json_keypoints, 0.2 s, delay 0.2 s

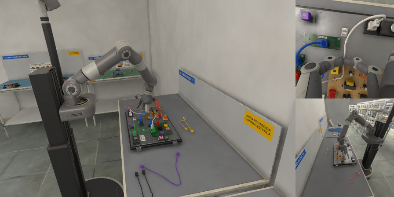R 519 166 72, -28 -5 -96, -4 100 -4, 0, tips 0 -13 158, 30 125 157, 0 6 160, -30 129 153. Base. Camera 302 -1188 739, 18 92 -36, 98 -21 -6
{"arm": {"points": [552.6, 171.8, 187.1, 519.5, 156.3, 72.3, 518.7, 176.3, 71.6], "thumb": [0.0, -12.6, 158.3], "index": [30.3, 124.6, 157.1], "middle": [0.0, 5.7, 160.4], "ring": [-30.3, 129.0, 152.8]}, "base": [0.0, 0.0, 0.000]}

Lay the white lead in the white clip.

{"arm": {"points": [497.5, 171.1, 202.1, 477.6, 162.2, 83.7, 480.2, 182.1, 83.4], "thumb": [0.0, -6.3, 154.5], "index": [30.3, 126.4, 154.9], "middle": [0.0, -3.8, 154.8], "ring": [-30.3, 128.5, 153.3]}}
